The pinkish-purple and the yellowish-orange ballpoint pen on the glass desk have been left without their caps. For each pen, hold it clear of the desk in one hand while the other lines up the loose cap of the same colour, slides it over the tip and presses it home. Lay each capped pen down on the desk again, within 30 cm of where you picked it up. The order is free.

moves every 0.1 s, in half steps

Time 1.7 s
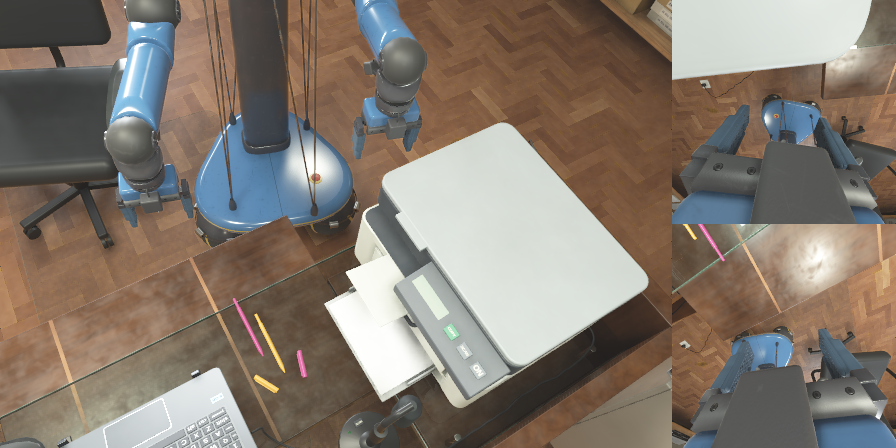C560 R431730383500600500403500477094e424676462 L537713416500600500403500477094e529678491

R498502498 L498502498
R502496494 L496496496496502502500
R509484487498498500460 L493486491490508503460
R518464477496496498460 L489468487479516508460
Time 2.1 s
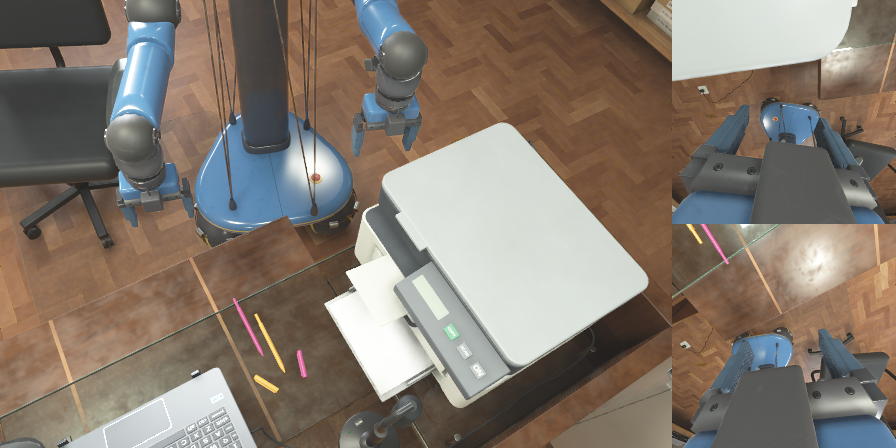C560 R432727382500600499403500476094e424675461 L536711415498600494402496482094e529679492

R526444470496494498460 L483450483471524514460
R537424461494492498500 L478432478463534515500
R544410455492490497500 L472418472455540517500
R548404452492490495460 L468410469449544516460
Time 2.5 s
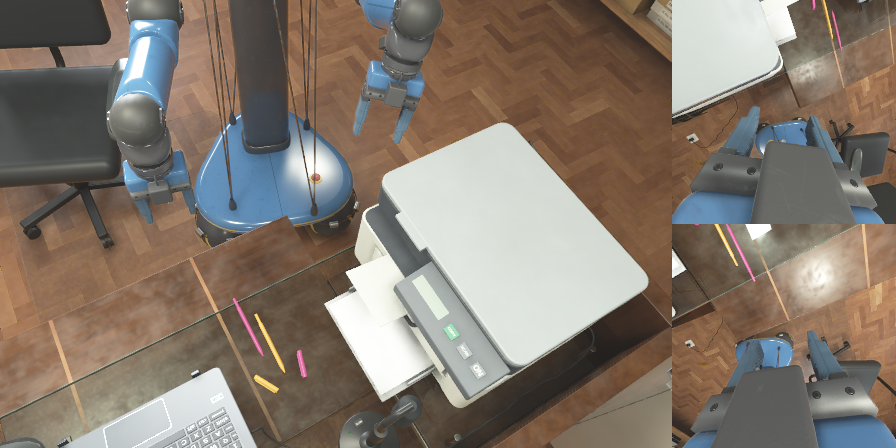C560 R441709373502600493405500470057e427671454 L531694411480592466402484512059e530680497

R548404448490490495460 L468406469447542514469
R548404448488490497463 L468406469443540512500
R546402449486490497500 L468408469439536507500
R548400450484488495500 L468408471438532503500
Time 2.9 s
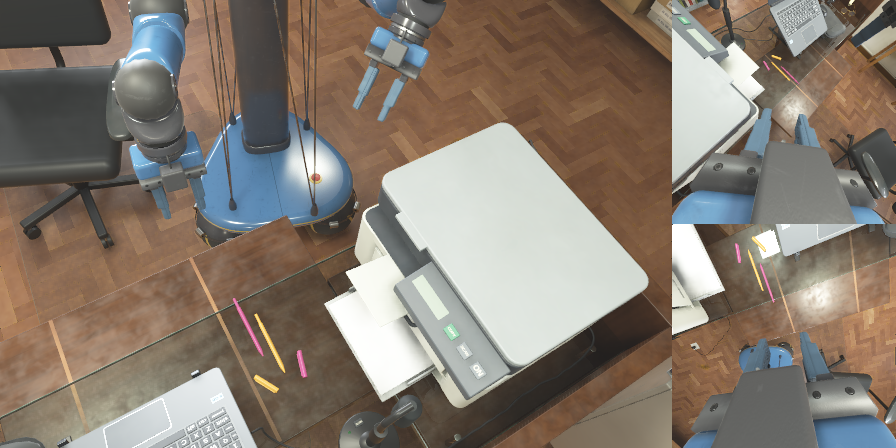C560 R452686362506599484407499462037e432662444 L524673405461568438412491546036e532682500

R548402450484488495500 L468408471436530501500
R548402450486490497500 L470408470434526499500
R546402447490490497500 L470408470432520499500
R544410451494492498500 L472416472436516497500
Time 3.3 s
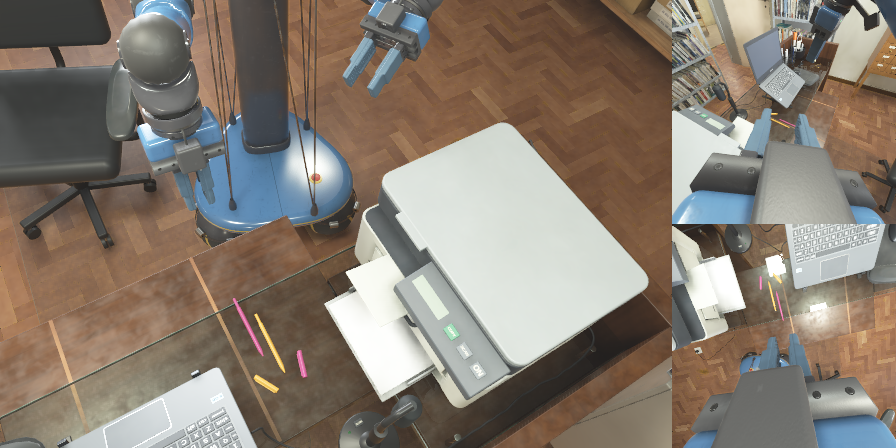C560 R463664352510596476411498455017e438649434 L518651399448532421422520559036e532683504

R537424459498492500500 L474428476444512496500
R527444468500494502500 L479446480458508497500
R518462477502496502500 L485464485472504498500
R509480487 L491480489484502499500
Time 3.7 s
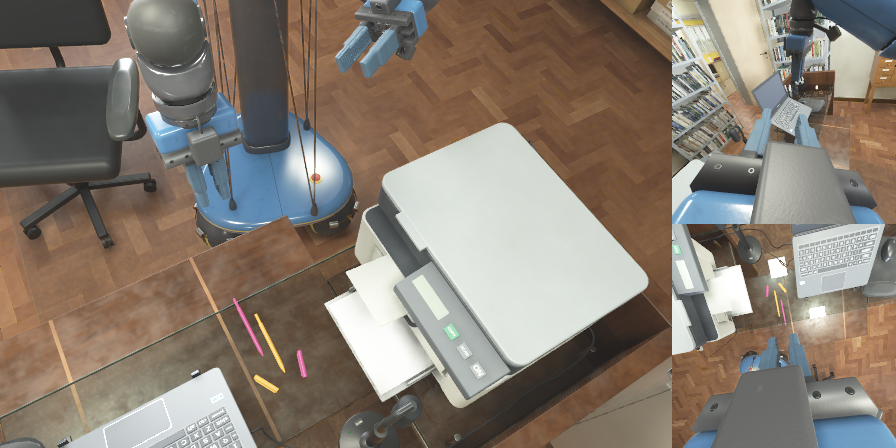C560 R469652346510597477413497451017e443635426 L514640396444511418426539555036e532683505

hold
L498502496498500502500
hold
hold
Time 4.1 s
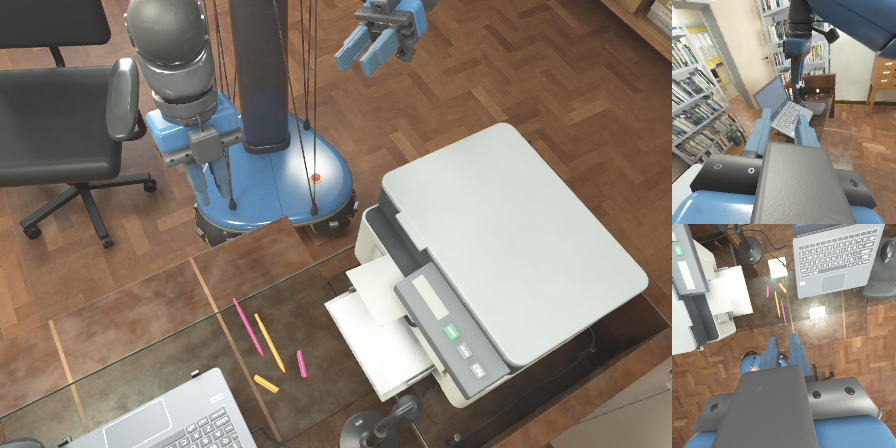C560 R469651346510597476413497451017e443634426 L514640396444509417426539554036e532683505

hold
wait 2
R496506494 L494504494
R497506492
hold
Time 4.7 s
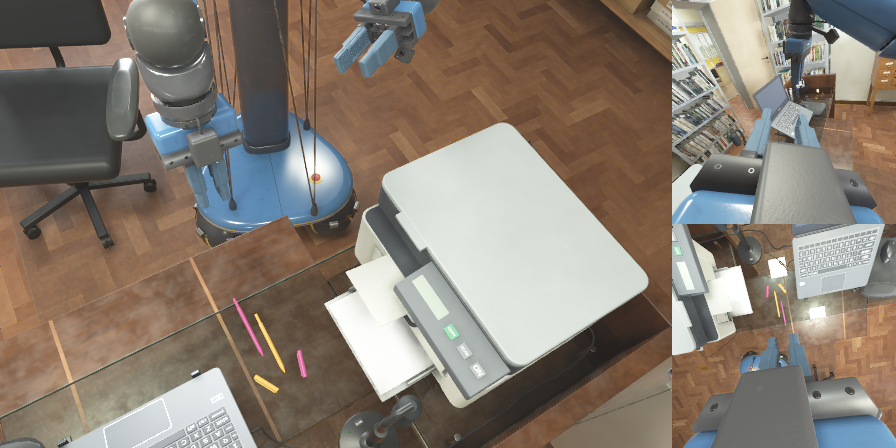C560 R469652346510597476413497451017e443634426 L514640396444509417426539554036e531683505

hold
hold
R498504496 L498504496
R498510496e506506502 L498510496e502508504
R498518496e506514502 L498516498e502516504
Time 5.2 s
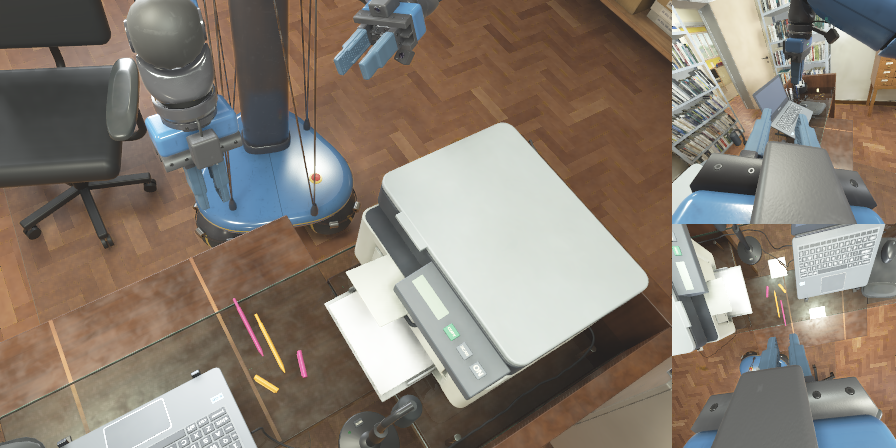C560 R469653346510597476413497451017e443634426 L514641396444509417426539554036e531684505

R498522496e506522502 L496522498e502522504
R498528496e506526502 L496528496e502528502
R498534496e506532502 L498534496e504534502
R498540496e506538502 L498538496e504538502
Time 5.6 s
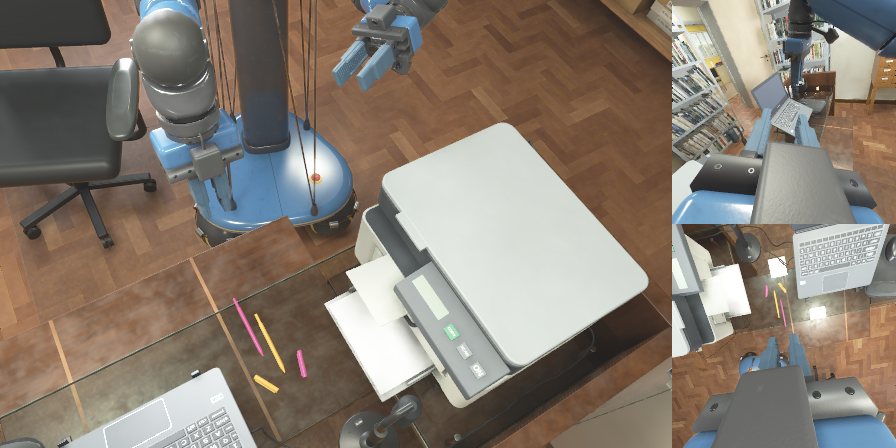C560 R469659345510597476413497451017e443640426 L514648396444509418426539554036e531690505

R498546498e506542502 L498544496e502542504
R498552498e506546504 L498550496e501544508
R498554496e506546504 L498552498e501544510
R498548496e506544502 L498548498e501542508
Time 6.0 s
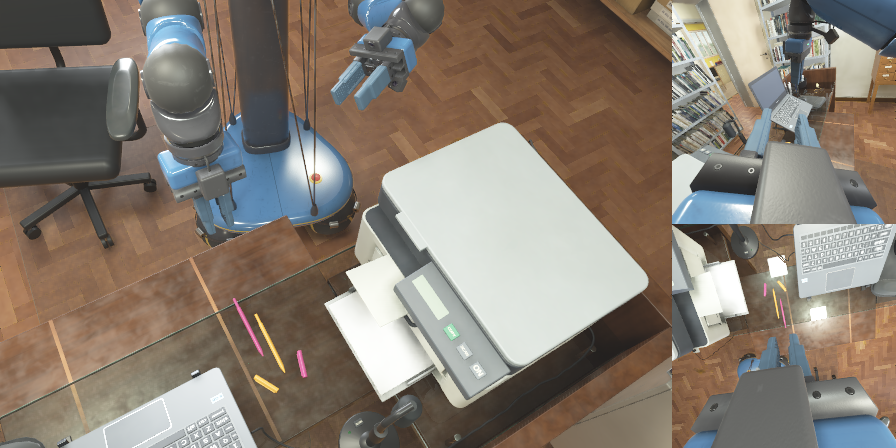C560 R469670345510597477413497451017e443650426 L514658396444509417426539554036e531699506

R498542498e506540502 L498542496e502540504
R498540498e506538502 L498540496e502540502
R498542496e506540502 L498540498e502540504
R498540496e506538500 L498540498e502540502
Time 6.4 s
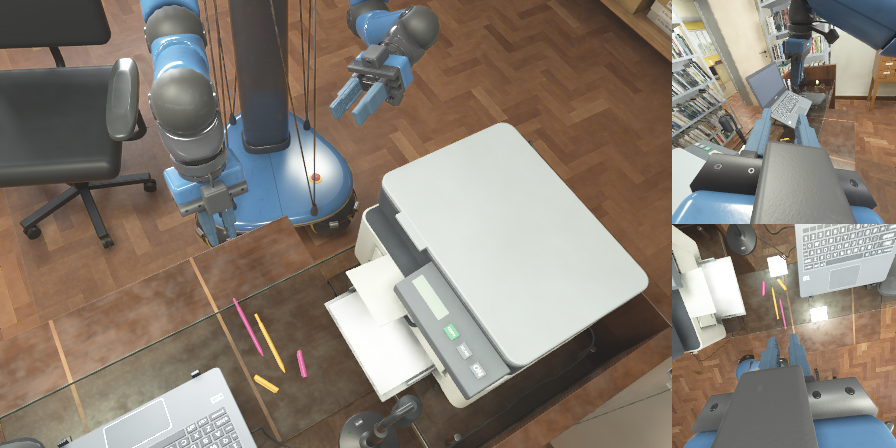C560 R469679345510597476413497451017e443659426 L514667396444509417426539554036e531708506

R498540496e506538500 L496540496e502540502
R498544496e506540502 L496542496e502540504
R498544498e506540502 L498542498e502540504
R498540498e506540502 L498540498e502540502
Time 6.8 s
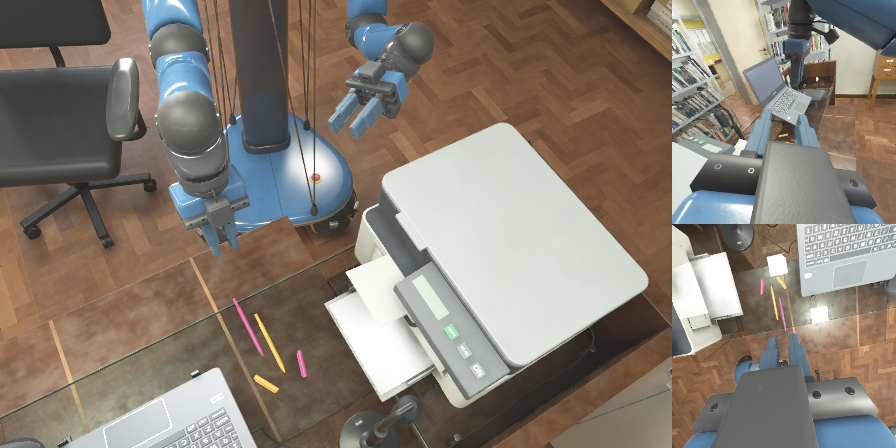C560 R469688345510597477413497451017e443668426 L514676396444509418426539554036e531717506

R498538498e506538500 L498538496e502540502
R498540496e506538500 L498538496e502540502
R498544496e506540502 L498544498e502540504
R498544496e506540502 L498544498e502542506
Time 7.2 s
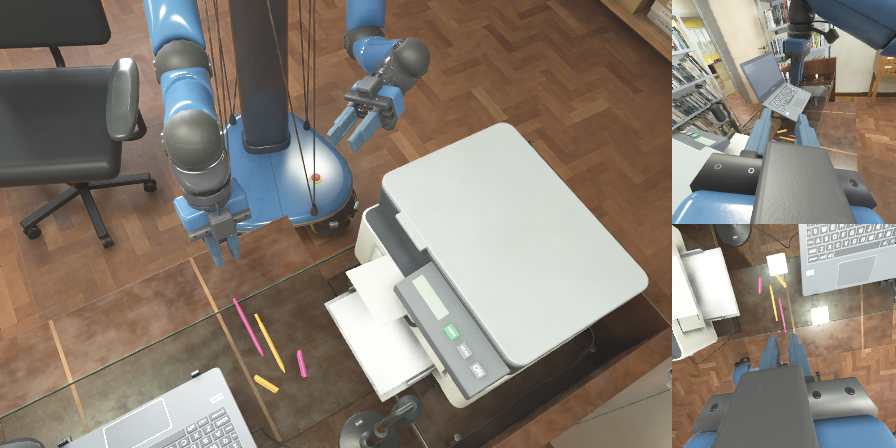C560 R469697345510597476413497451017e443677426 L514685396444509418426539554036e531725506

R498542498e506540502 L498542496e502540504
R498542498e506540502 L498540496e502540502
R500542498e506540502 L498540498e502540502
R500542496e506538500 L498540498e502540502
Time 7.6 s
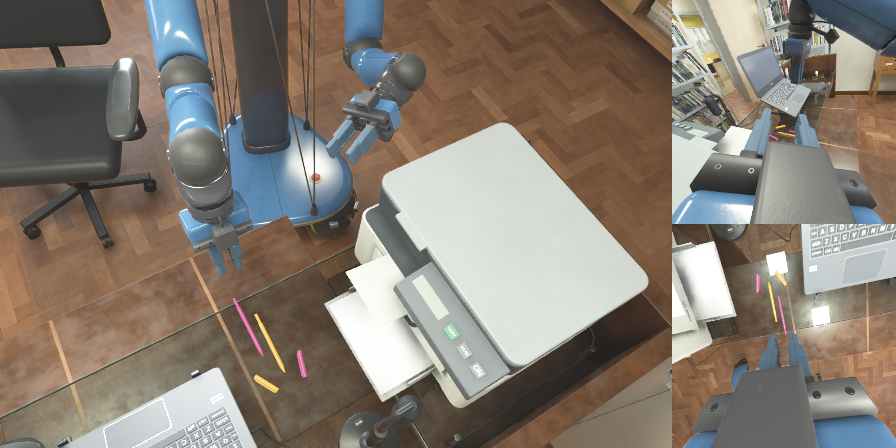C560 R469705346510597476413497451017e443686426 L514693395444509418426539554036e531734506

R498540496e506538500 L498540498e502540502
R498544498e506540502 L498544498e502542504
R498544498e506542502 L498544498e502542504
R498546498e506542502 L498544496e502542504
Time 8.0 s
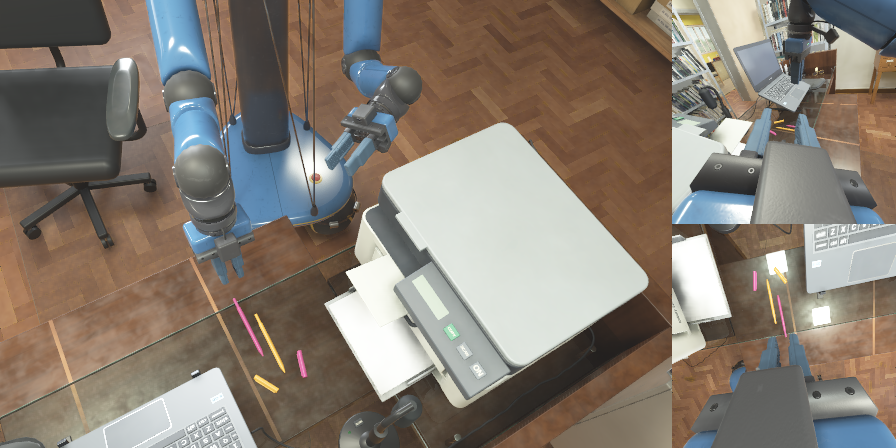C560 R469714345510597476413497451017e443695426 L514703396444509417426539554036e531743506

R498542496e506540500 L498540496e502540502
R498540496e506538500 L498540498e502540502
R498542498e506538500 L498542498e502540504
R498542498e506538502 L498540498e502540502
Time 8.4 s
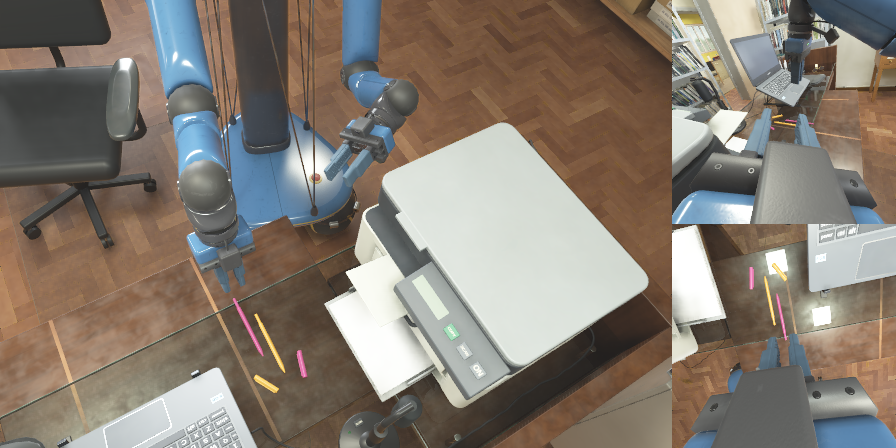C560 R469723345510597477413497451017e443703426 L514711395444509417426539554036e531752506

R498542498e506538500 L498540498e502540502
R498542498e506538500 L498540498e502540502
R498542498e506538500 L498542498e502540502
R500542498e506540500 L498542496e502540502
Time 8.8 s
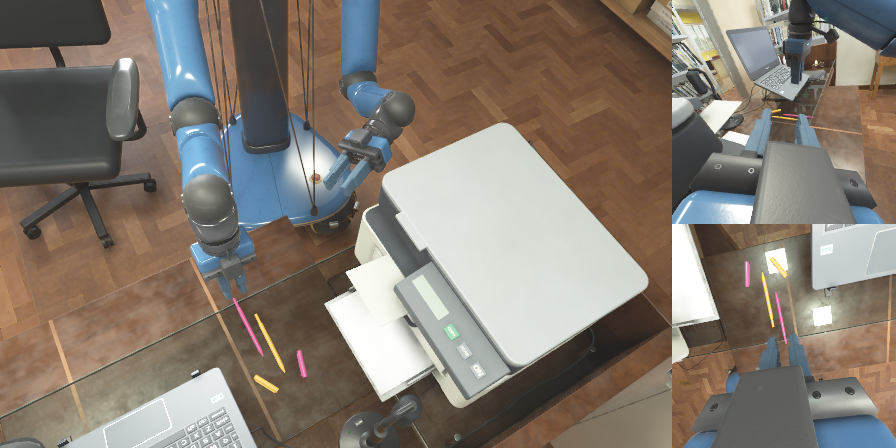C560 R469732345510597477413497451017e443712426 L514720395444509418426539554036e531761506

R500544496e506540500 L498544496e502540504
R498544496e504540500 L498542498e502540504
R498540498e504538500 L498540498e502540502
R498538498e504538500 L498538498e502540502
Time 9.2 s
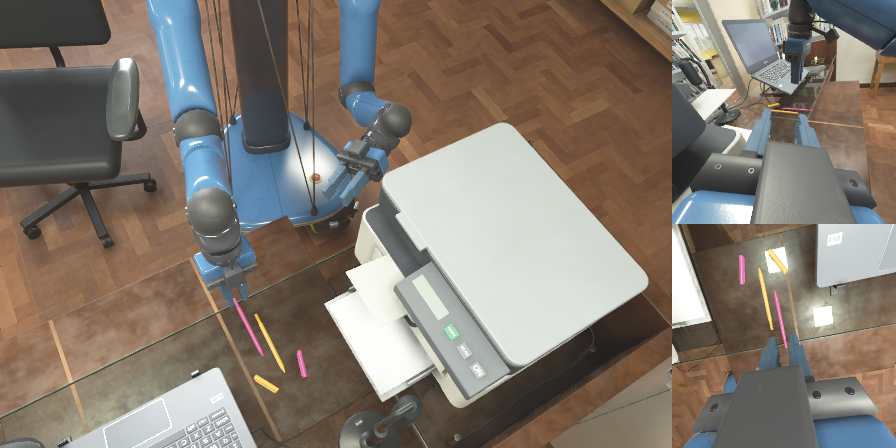C560 R469741345510597476413497451017e443721426 L514729395444509417426539554036e531770506

R498542498e504540500 L498542498e502540502
R498544498e504540500 L498542498e502542502
R498540498e506538500 L498538498e502540500
R500532498e506532498 L498530498e504538496
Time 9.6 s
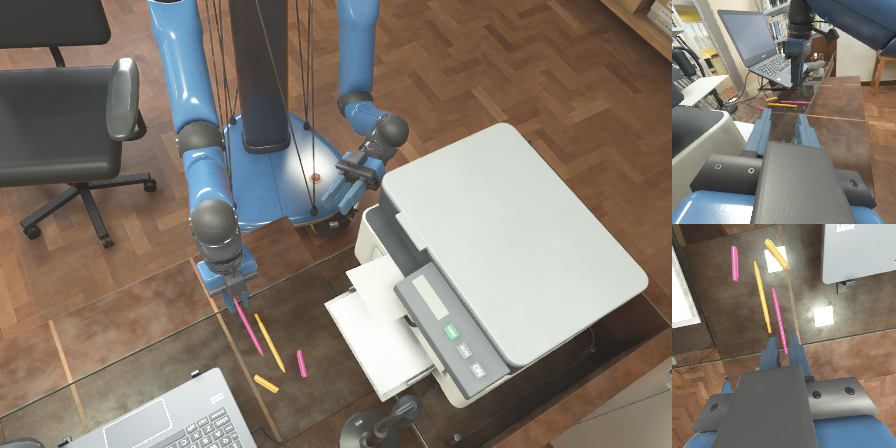C560 R469749345510597476413497451017e443730426 L514737395444509418426539554036e531779506

R500524498e506524498 L498524498e502530496
R498518498e504516500 L498518498e502520500
R498512498 L498512498e502510502
R498508498
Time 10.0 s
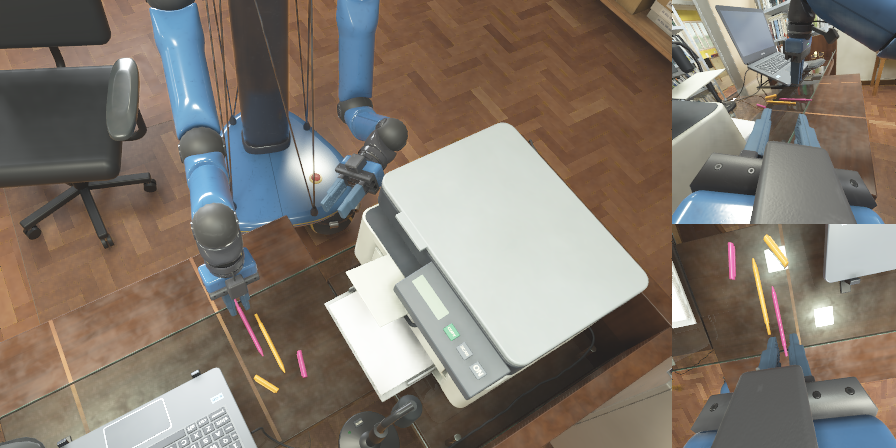C560 R469752345510597476413497451017e443734426 L514740395444509418426539554036e532783505

hold
hold
hold
R498512498 L498510498
R498526498e504520502 L498524498e502520504
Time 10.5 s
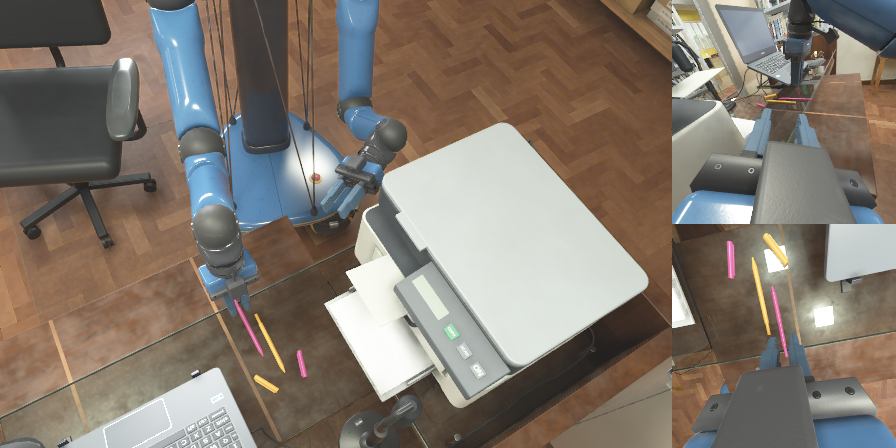C560 R469753345510597476413497451017e443734426 L514741395444509417426539554036e531783505

R498540498e504534500 L498538498e502538502
R500544496e504540500 L500544496e502544500
R500536496e506534498 L500536496e502538498
R498522498e504520500 L498522498e502522500
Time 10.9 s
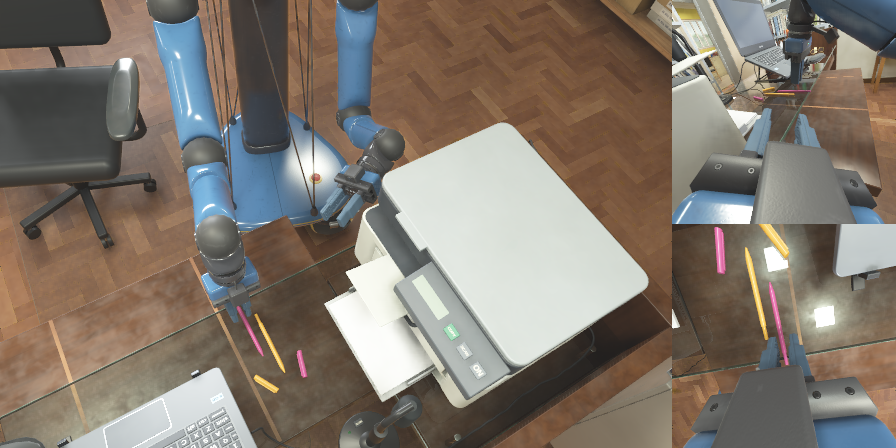C560 R469761345510597477413497451017e443743426 L514749395444509418426539554036e532792505

hold
hold
hold
hold
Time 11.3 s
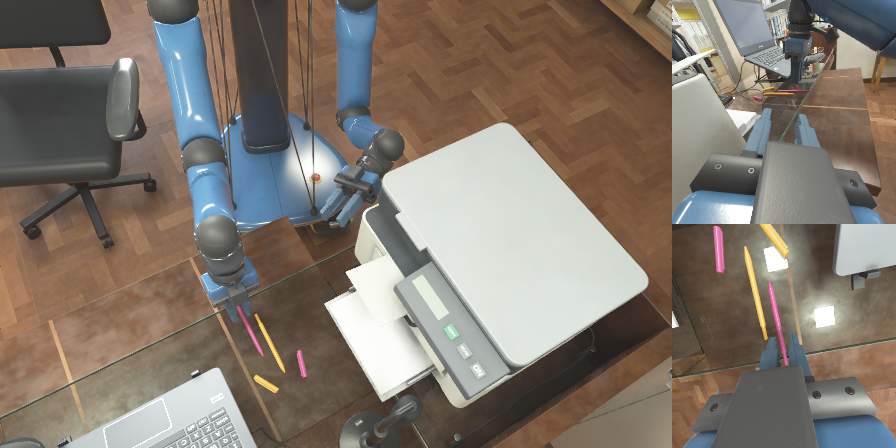C560 R469761345510597476413497451017e443743426 L514749395444509418426539554036e532793505

R500504498502498500500
R498504502502496502500
R496502506502496506500
R495502510511494511500
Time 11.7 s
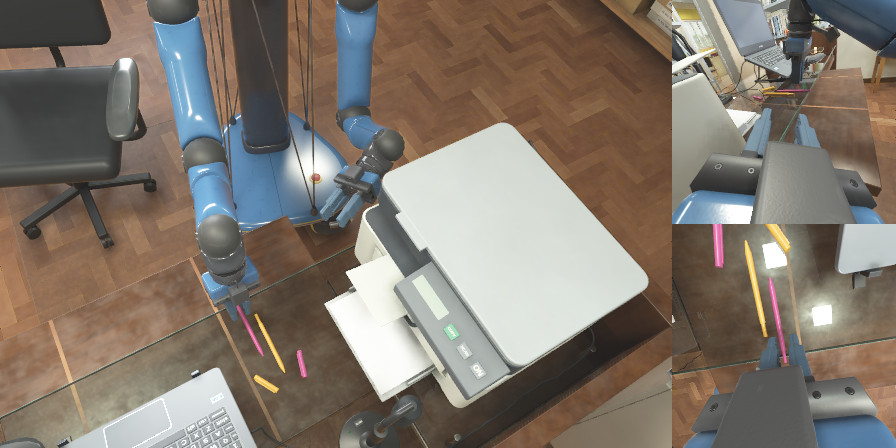C560 R468761347507597479414495449017e443743426 L514749395444509417426539554036e531793505

R497502510523494514500
R498502506531494516500
R498500506535496517500
R495498508531498512500
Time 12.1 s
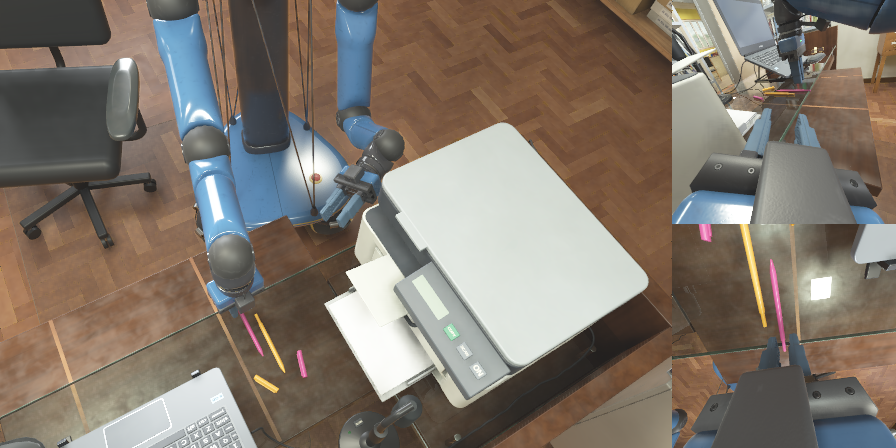C560 R468760349496600502417498445017e446727421 L514749395444509417426539554036e531793505

R498500506521498508500
R498502502516498505500
R498504500
hold
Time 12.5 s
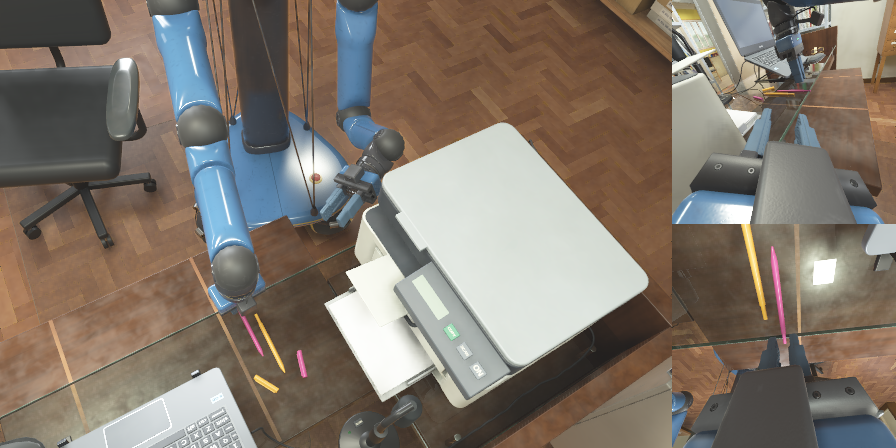C560 R467760350492599511417500444017e447709418 L514749396444509417426539554036e531793505

hold
hold
hold
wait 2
R504496476490502495500
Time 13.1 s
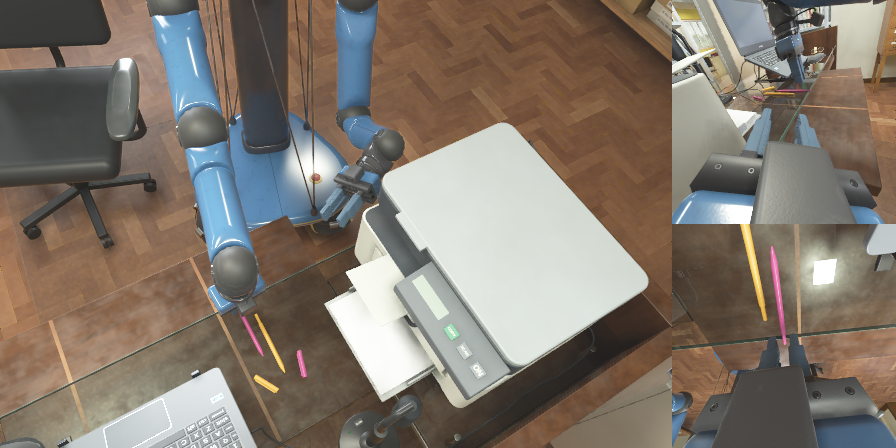C560 R468760350493599510417500444017e447710419 L514749395444509417426539554036e531793505

R509488461479504488500
R506492470475506486500
R503500486475506486500
R501504492477504488500
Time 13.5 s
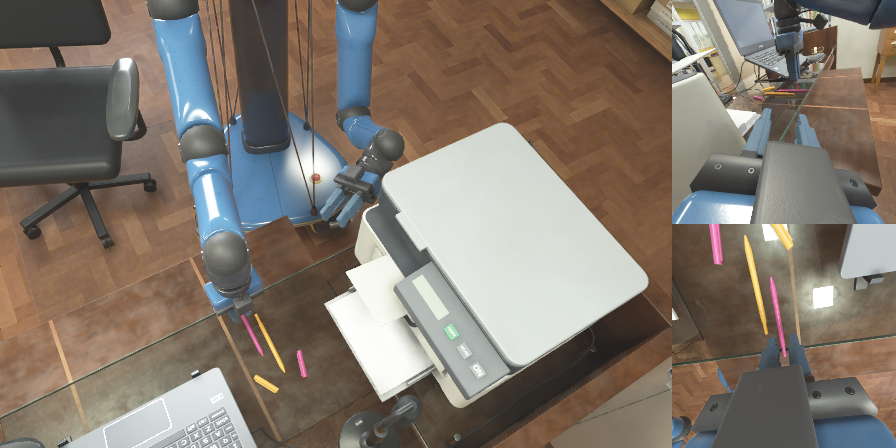C560 R469758345503600491415498447017e445726420 L514749395444509418426539554036e531793505

R500504494477504488500
R500504498477504486500
R497512510477504486500
R495514518479504488500
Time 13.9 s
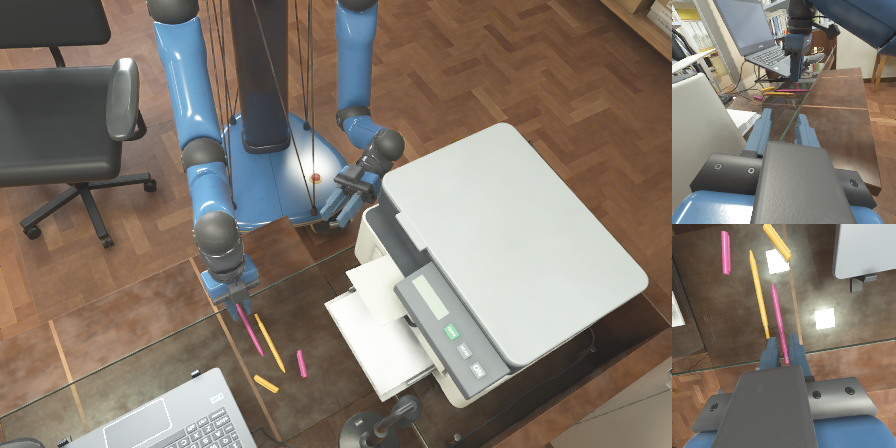C560 R469759346512596473413497451017e443743426 L514749395444509418426539554036e531793505

R495510512489504493500
hold
R500504498
hold
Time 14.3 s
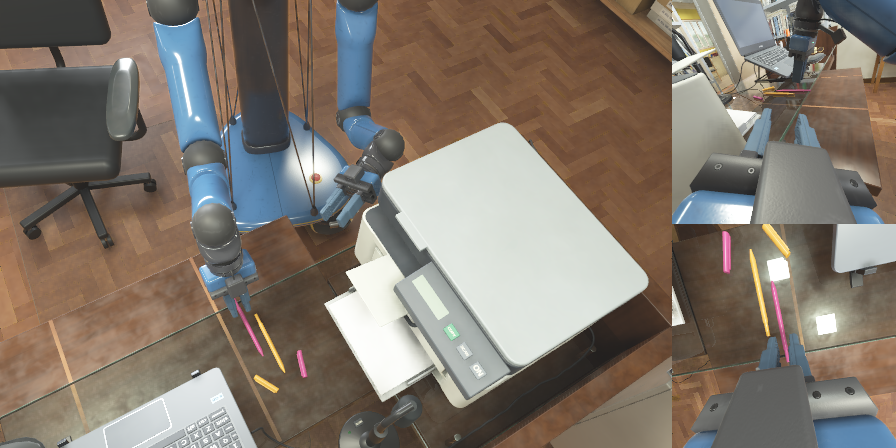C560 R469760347514594470412497452017e442749428 L514749395444509417426539554036e531793505

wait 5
R498502500
hold
hold
hold
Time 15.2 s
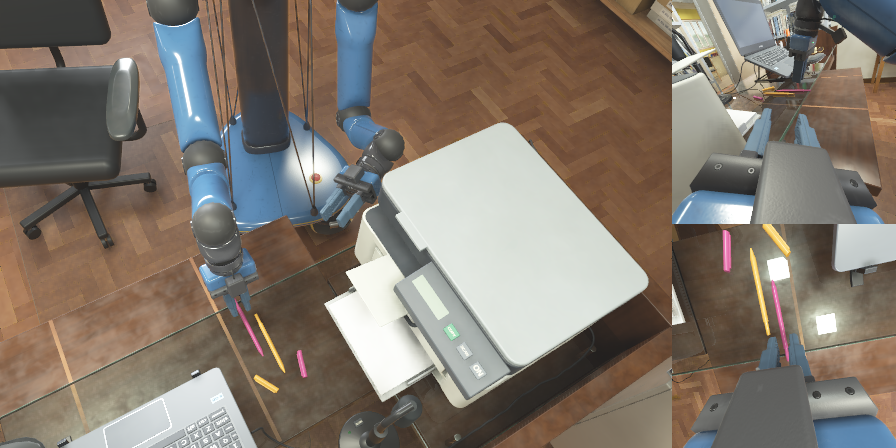C560 R469760348514594470412497452017e442749428 L514749395444509417426539554036e531793505

R500506498
R500510498
R498512500504500500500
R498514500
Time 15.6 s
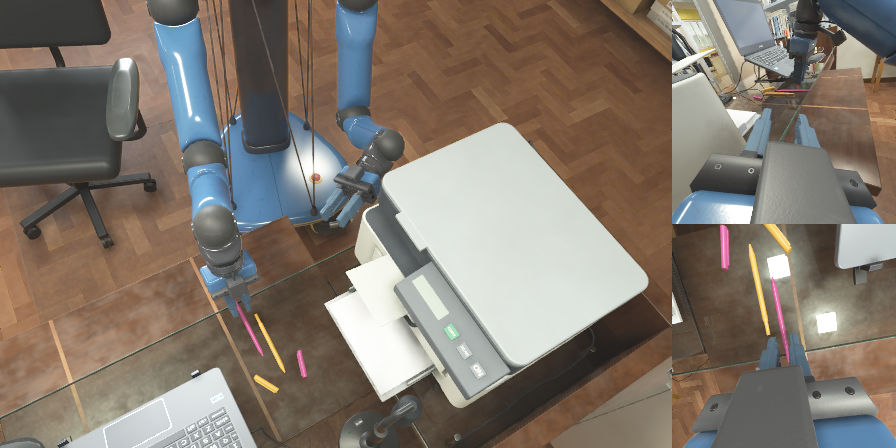C560 R469761348513595472412498452017e442749429 L514749395444509417426539554036e531793505

R498514500504500500500
R498514500504500500500
R498512500504500500500
R498514500504500500500
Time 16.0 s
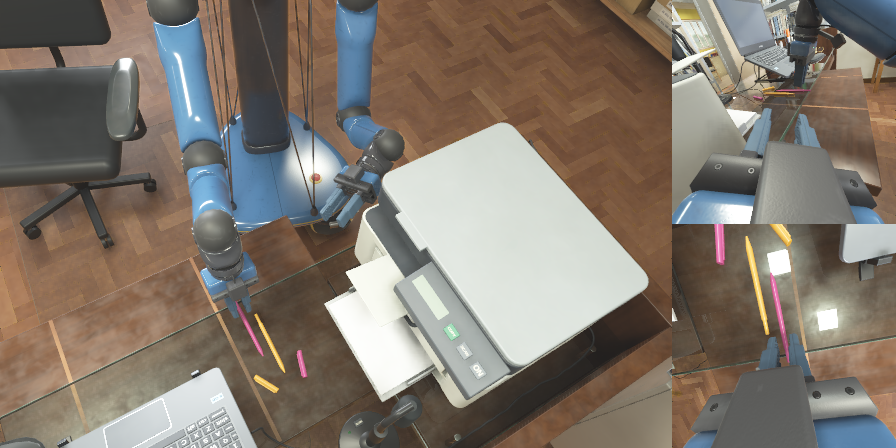C560 R469764349513596474412499452017e442749429 L514749395444509417426539554036e531793505

R498514500504500500500
R498514500
R498514498
R498514498
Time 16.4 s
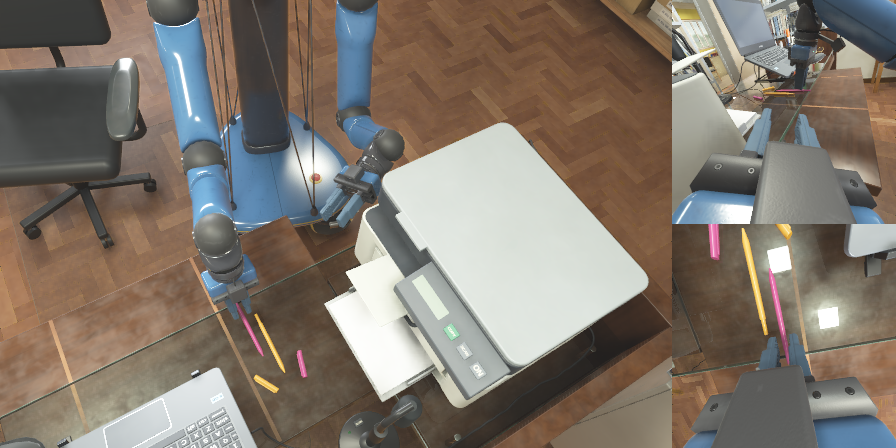C560 R468766349513596476412500452017e441750429 L514749395444509417426539554036e531793505

R498514498
R498514498
R498514498
R500514498
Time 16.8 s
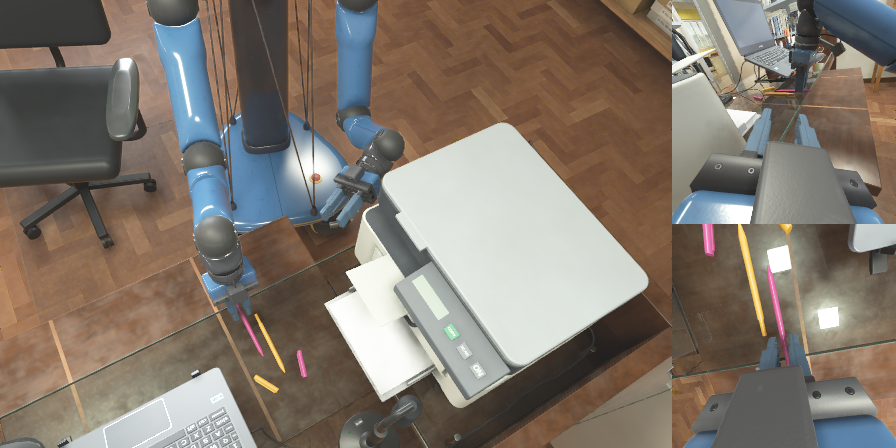C560 R468768349513596476412500452017e441751430 L514749395444509417426539554036e531793505

R500514498
R500514498
R498504498
hold
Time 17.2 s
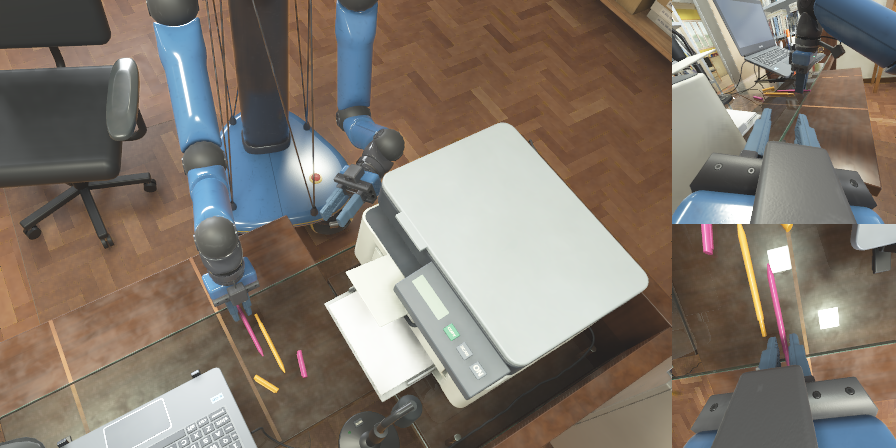C560 R468769349513596476412500452017e441752430 L514749395444509417426539554036e531793505

hold
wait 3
R498504496500500500483
hold
hold
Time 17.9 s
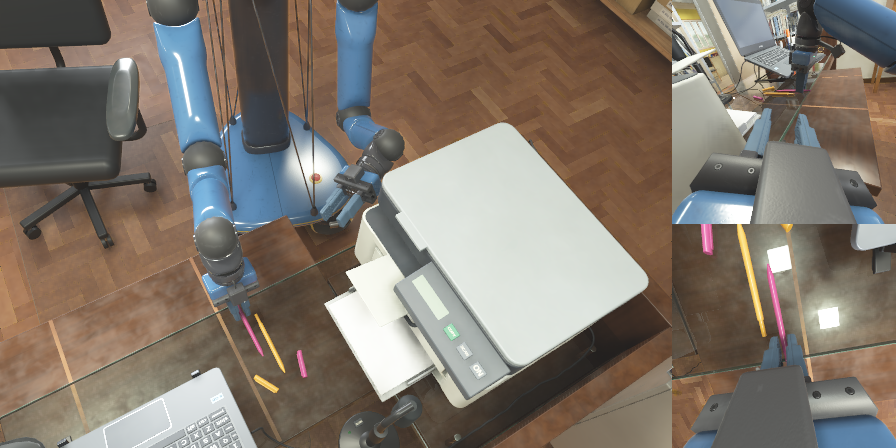C560 R468769349513596476412500452008e441752430 L514749395444509417426539554036e531793505

hold
R498502498
R500492498498500498500
R500480496496498498500
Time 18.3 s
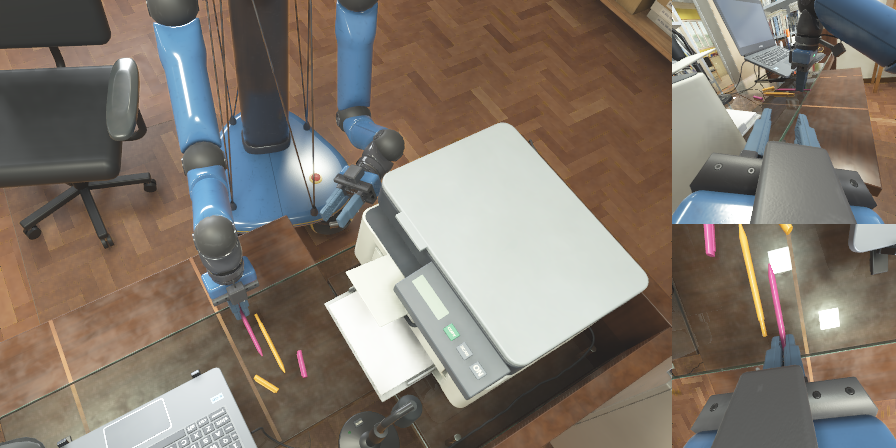C560 R468768349514596475413500451007e441752430 L514749395444509417426539554036e531793505

R504468498490492497500
R510462503484480495500
R519468512482462495500
R527478518482444495500
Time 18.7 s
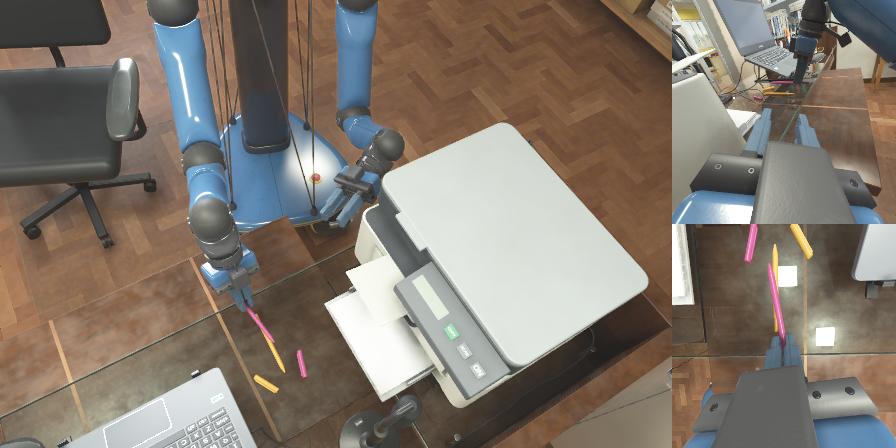C560 R472760351523592467425496434007e441753431 L514749395444509417426539554036e531793505

R532488523480432496500
R534492523480428498500
R534492525478426498500
R536492527478426498500
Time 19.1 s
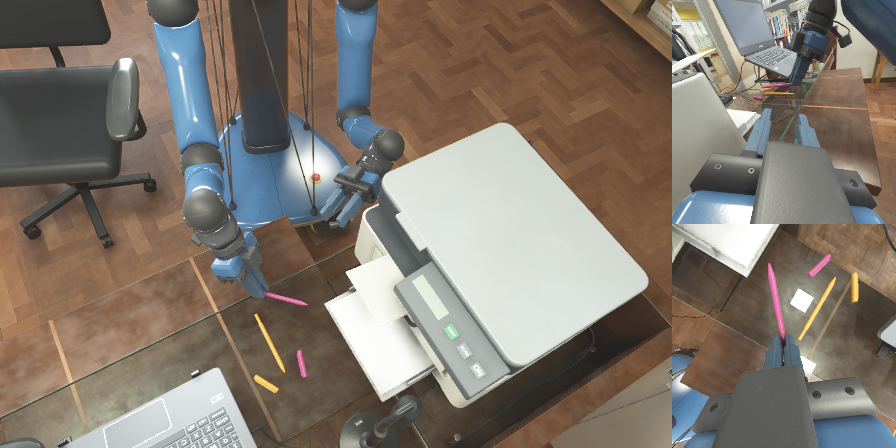C560 R480757357542586471471482406007e439757433 L514749395444509417426539554036e531793505

R536492527476428498500
R534492525474428496500
R534492525470428496500
R534492527468430496500
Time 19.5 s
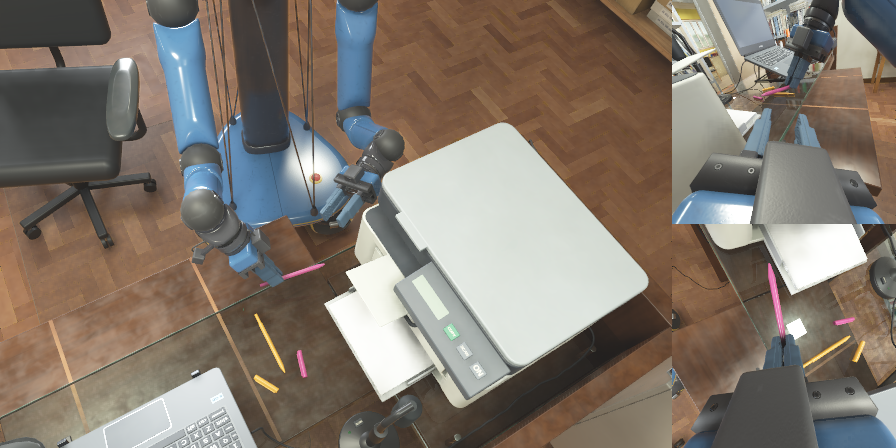C560 R488755363557580481524462411007e438758434 L514749395444509417426539554036e531793505

R536492527467432491500
R536492525463434489500
R530492524465444489500
R526494522471456490500
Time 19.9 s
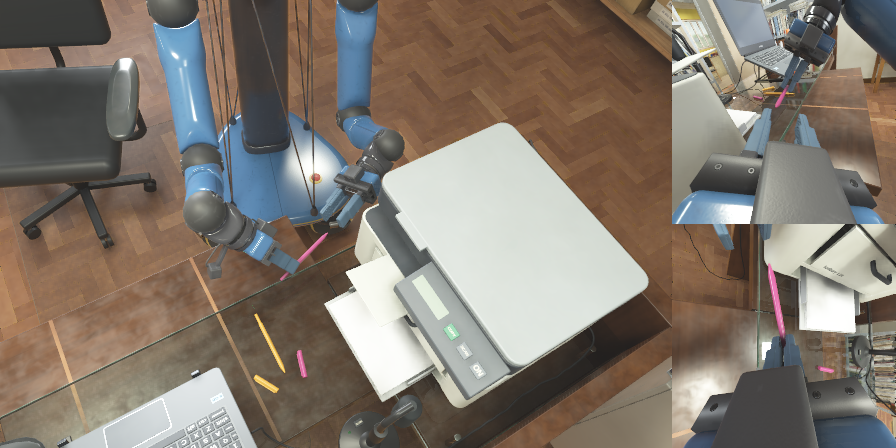C560 R495752369569571490555439443007e438760435 L514749395444509417426539554036e531793505

R519498516481472492500
R511500509488486497500
R504500504496494498500
hold
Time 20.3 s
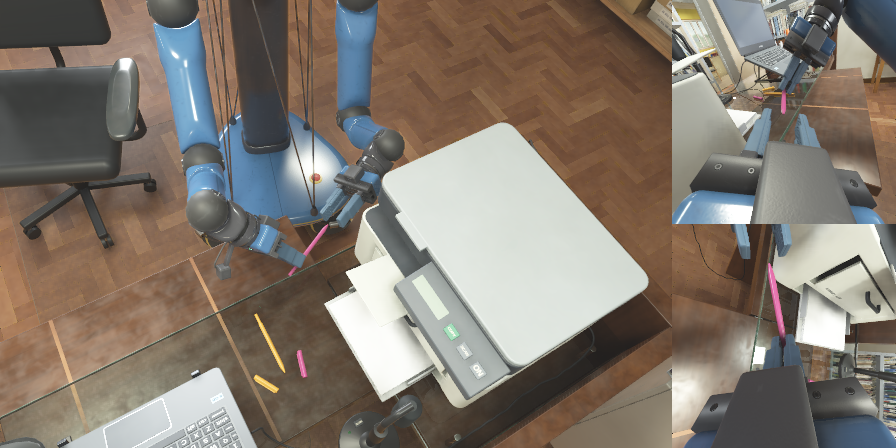C560 R498751372573568492558433454007e439761436 L514749395444509417426539554036e531793505

R498504498500500500500
hold
hold
hold
R506500506
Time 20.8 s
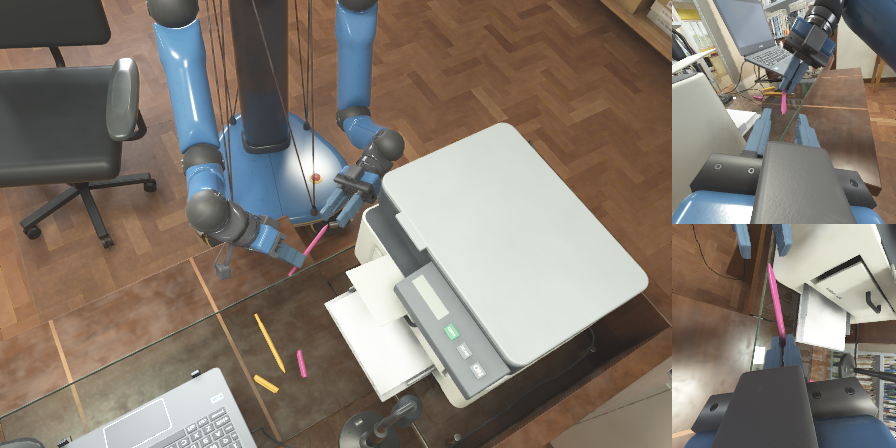C560 R498752372572569492558433454007e439762436 L514749395444509417426539554036e531793505

R513500519
R523498536
R534496549
R538496555
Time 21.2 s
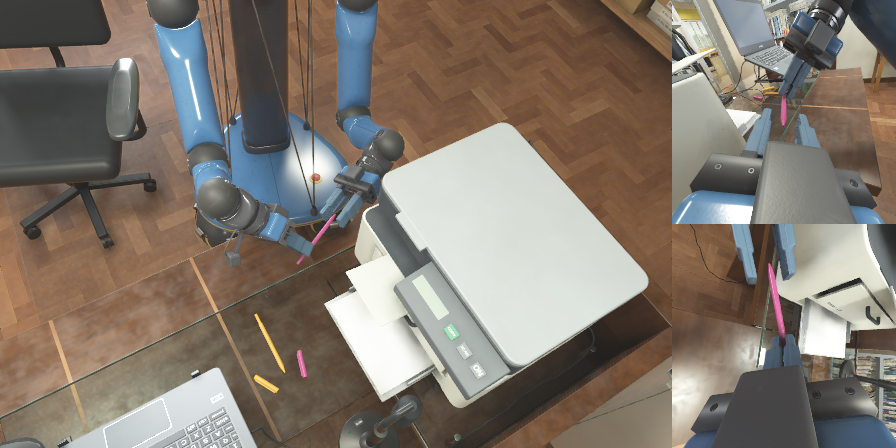C560 R503751379572569492558433454007e442765440 L514749395444509417426539554036e531793505

R538496555
R532498547
R523498536
R512500521
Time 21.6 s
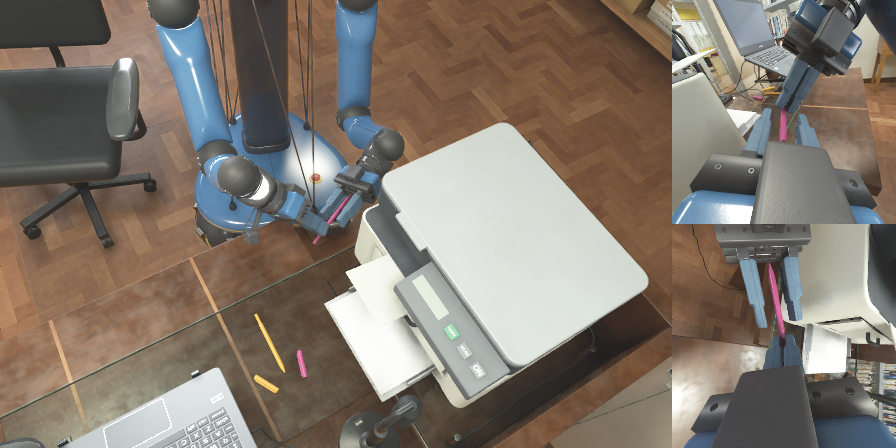C560 R510749390572569492558433454007e446768445 L514749395444509417426539554036e531793505

R507502509
R502502502
hold
hold
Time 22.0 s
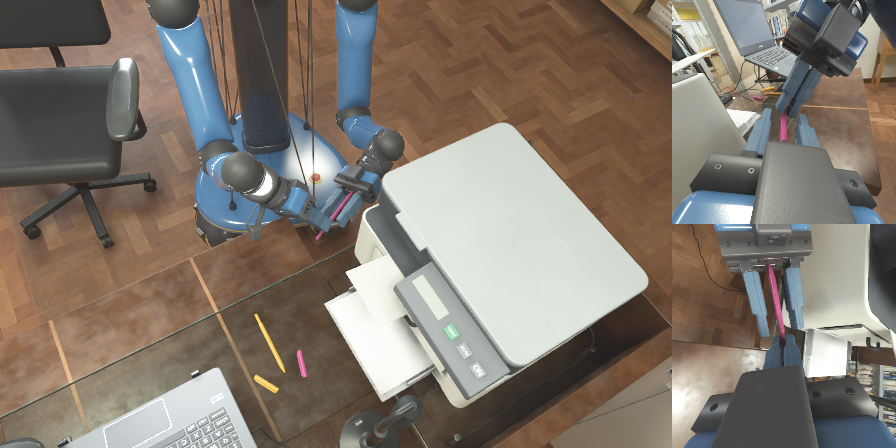C560 R511749392572569492558433454007e447769445 L514749395444509417426539554036e531793505

L498502498500500500464
hold
hold
hold
hold
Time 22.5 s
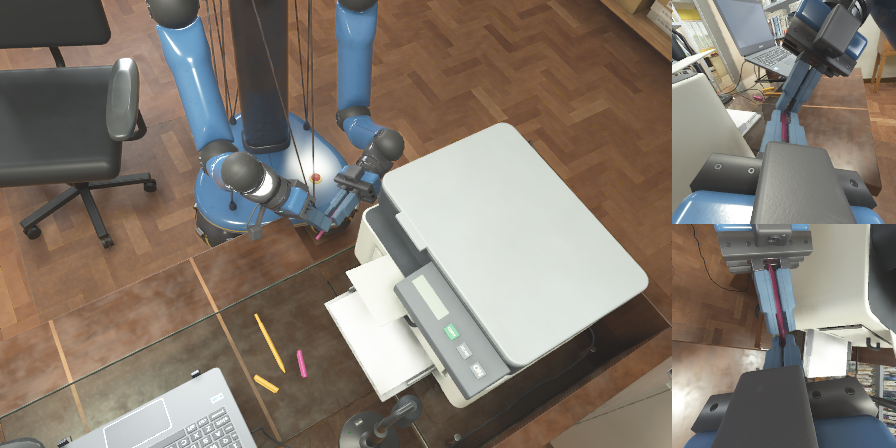C560 R511749392572569492558433454007e446769445 L514749395444509417426539554007e531793505

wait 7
R500502498500500500523
hold
hold
hold
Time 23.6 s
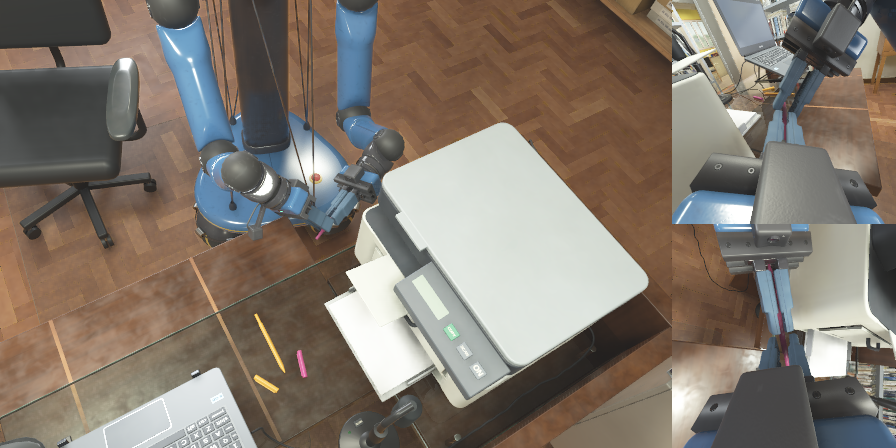C560 R512749392572569492559433454024e447768445 L514749396444509417426539554007e531793505

L498502498
hold
R495504492
R487504481
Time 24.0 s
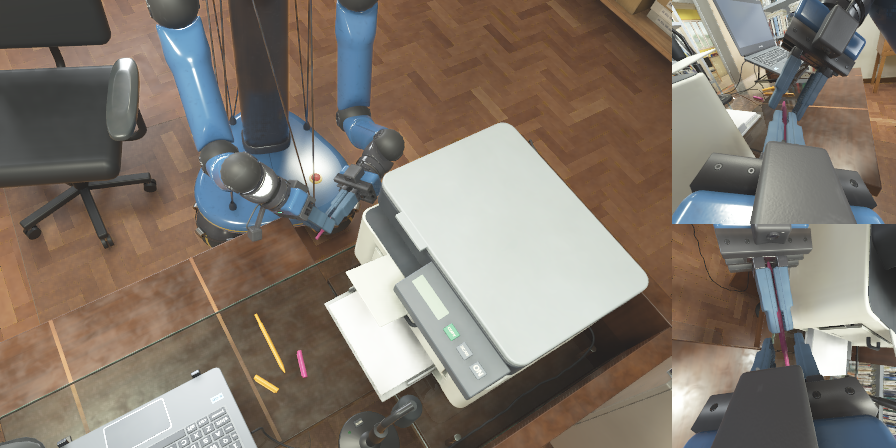C560 R511750391572569492559433454030e446768445 L514749396444509417426539554007e531793505

R479506466
R468508451
R463510437496498504500
R466512423485496511500
